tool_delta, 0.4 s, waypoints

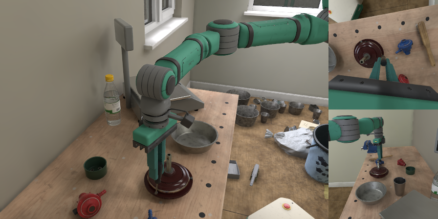R -18 510 538, 0 100 0, -57 0 -82, 17. Camera 637, 0 50 87, 100 -1 0

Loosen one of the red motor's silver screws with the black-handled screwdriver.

R496496500500500399491
